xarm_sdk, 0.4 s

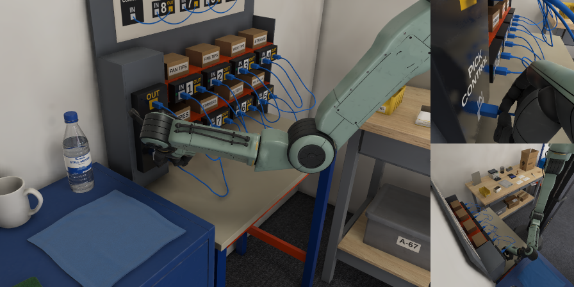R 641 229 98, 51 3 -86, 1 -100 -3, 0, tips 20 47 127, 25 64 130, 8 53 80, -14 49 72. Base. Camera -175 830 714, 63 -61 -48, -69 -72 2
arm.set_servo_cartesian([640.9, 228.9, 97.9, -177.9, -30.4, -0.6])
arm.set_gripper_position(0)
arm.move_thumb(20.1, 47.1, 127.0)
arm.move_index(25.0, 64.4, 129.7)
arm.move_middle(8.3, 52.5, 79.6)
arm.move_ring(-13.6, 49.3, 71.6)
base.move(0.0, 0.0, 0.0)

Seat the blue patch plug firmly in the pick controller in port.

arm.set_servo_cartesian([649.3, 232.4, 98.8, -177.7, -30.5, -0.5])
arm.set_gripper_position(2)
arm.move_thumb(24.0, 56.4, 121.9)
arm.move_index(27.0, 54.4, 123.7)
arm.move_middle(8.3, 52.7, 79.0)
arm.move_ring(-13.6, 49.8, 70.8)
base.move(0.1, 0.0, 0.0)
